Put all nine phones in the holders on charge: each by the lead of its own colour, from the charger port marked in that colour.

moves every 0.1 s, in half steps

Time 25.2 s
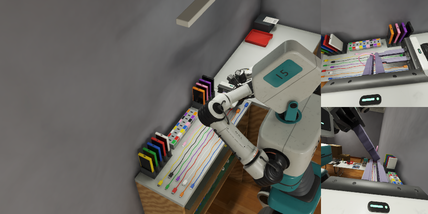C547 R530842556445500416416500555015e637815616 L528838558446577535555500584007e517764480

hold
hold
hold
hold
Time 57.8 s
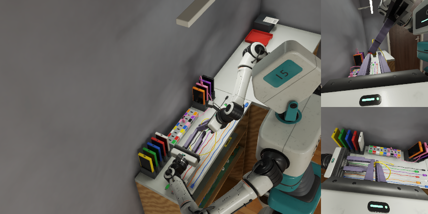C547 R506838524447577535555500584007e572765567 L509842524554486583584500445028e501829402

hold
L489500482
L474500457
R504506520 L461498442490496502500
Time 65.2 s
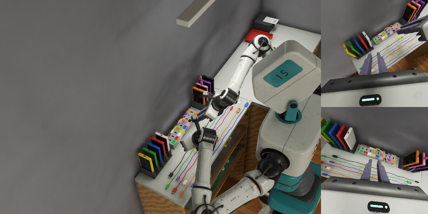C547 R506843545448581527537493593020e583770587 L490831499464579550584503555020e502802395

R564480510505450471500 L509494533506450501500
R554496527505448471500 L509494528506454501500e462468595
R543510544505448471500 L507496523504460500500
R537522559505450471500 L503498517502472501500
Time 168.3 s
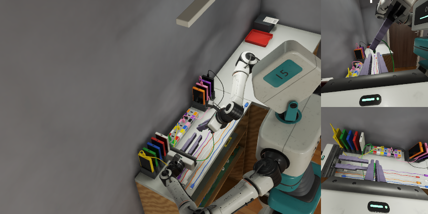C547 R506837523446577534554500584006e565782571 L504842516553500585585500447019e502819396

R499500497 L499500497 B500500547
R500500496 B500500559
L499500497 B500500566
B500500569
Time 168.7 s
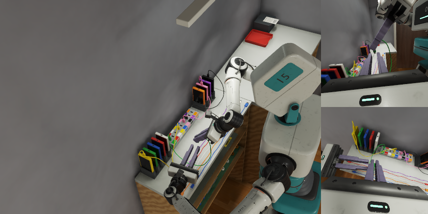C547 R501837504441577525539500592006e550782562 L500842498538500592592500462019e518819379

B500500569
B500500565
B500500556
B500500544
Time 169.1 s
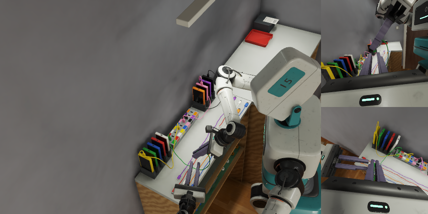C547 R498837482437577513520500598006e536782549 L499842476520500598598500480019e540819363

R499500502 B500500529
B500500513
R498500504 L500500504
hold
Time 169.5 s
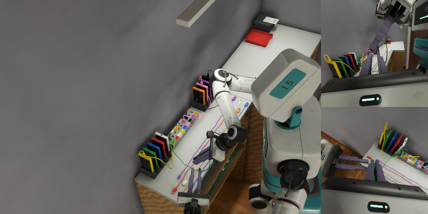C547 R498837476437577509515500599006e532782545 L500842470514500599599500486019e547819360

hold
hold
hold
hold
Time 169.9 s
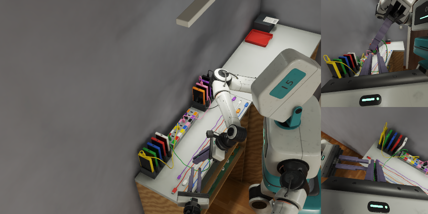C547 R498837477437577509515500599006e533782545 L500842471514500599599500486019e546819360

R479482497500506500500
R457464498500514500500
R432458508500522500500
R414464524499528502500
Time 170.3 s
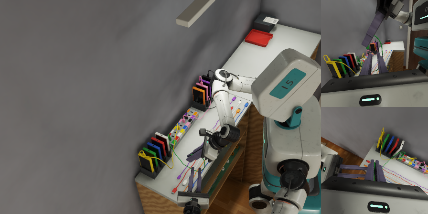C547 R492832477438577514522500598006e533780542 L500842471514500599599500486019e546819360

R405482542499530502500
R404498555501528503500
R405504557501528503500
R411504554501526503500
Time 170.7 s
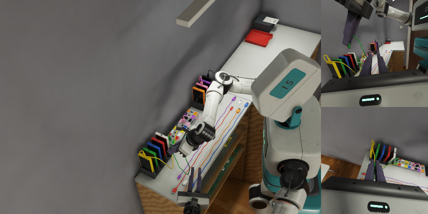C547 R469829488443577529545500589006e533782539 L500842471514500599599500486019e546819360

R432502541501520503500
R453502529501512503500
R475502515499506502500
hold
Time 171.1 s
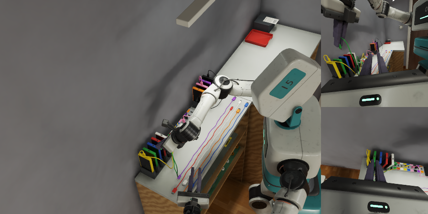C547 R458829495446577535555500584006e532784536 L500842471514500599599500486019e546819360

hold
hold
hold
hold
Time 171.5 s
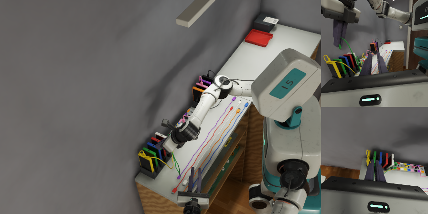C547 R458829495446577535555500584006e532784536 L500842471514500599599500486019e546819360

hold
hold
hold
R475504515
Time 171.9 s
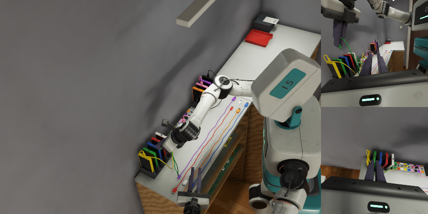C547 R458829495446577535555500584006e532784536 L500842471514500599599500486019e546819360

R453510531
R446524536
R449536534
R461546526
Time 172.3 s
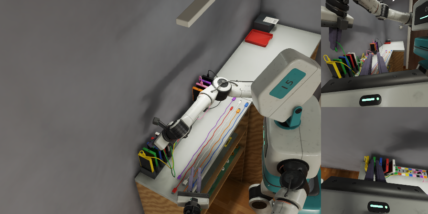C547 R449833501447577535555500583006e531788537 L500842471514500599599500486019e546819360

R474550519
R481540513
R487528509
R494512504
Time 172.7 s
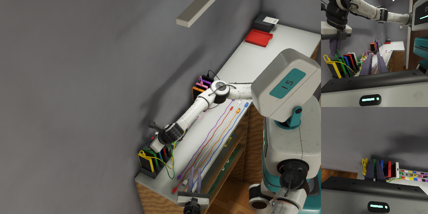C547 R443843505446577535555500584006e530793537 L500842471514500599599500486019e546819360

hold
R500500500
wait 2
R500502500
R500506500
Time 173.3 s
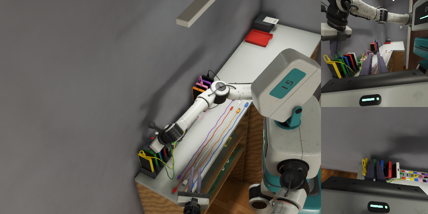C547 R443843506446577535555500584006e530793538 L500842471514500599599500486019e546819360

R500510500
R502512501
R502514501
R503518499
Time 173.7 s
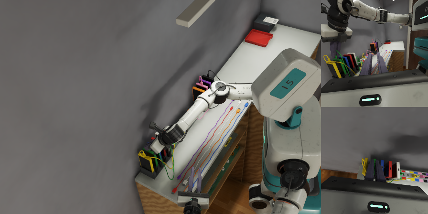C547 R443844506445576535555501584006e530794538 L500842471514500599599500486019e546819360

R503522499
R503524499
R504528497
R505532498
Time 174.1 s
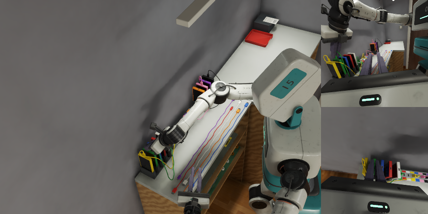C547 R443845506444575536555501583006e530794538 L500842471514500599599500486019e546819360

R505536498
R506534496
R506538496
R507544494
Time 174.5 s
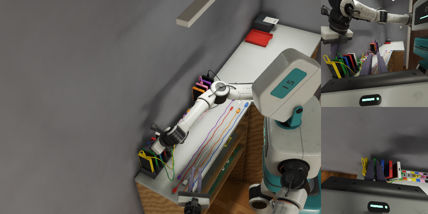C547 R443845506444574536555501583006e530794538 L500842471514500599599500486019e546819360

R496504500500500500500
R497504501499500497500
hold
hold
